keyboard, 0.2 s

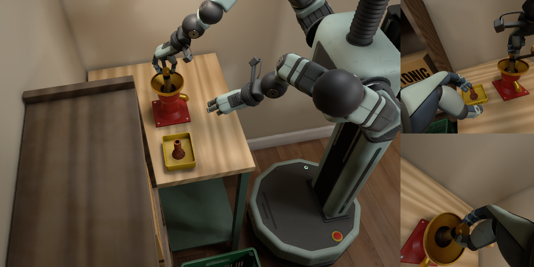R -130 826 918, -1 100 -1, -98 0 19, 23, tips 13 21 104, 19 56 105, 5 56 106, -8 36 47. L 43 809 748, -24 82 51, 91 1 41, 42, tips 13 -12 104, 20 -66 105, 5 -66 105, -9 -34 55. Base. Camera 1833, -1 78 62, 100 2 0

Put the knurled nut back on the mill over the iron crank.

R> a1 r1 e24 x15 thumb 0 7 -1 index 1 0 1 middle 0 2 1 ring 0 -2 8
